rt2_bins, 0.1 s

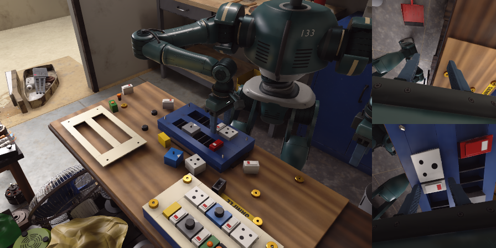R 322 -136 70, 0 0 -100, 92 -38 0, 56. L 377 272 138, 0 1 -100, 93 -37 0, 56. Base. Camera 1072 78 672, -72 -33 -61, -41 91 0

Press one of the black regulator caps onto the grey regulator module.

0 128 128 129 128 128 128 126 128 128 128 128 128 128 126 128 128 128
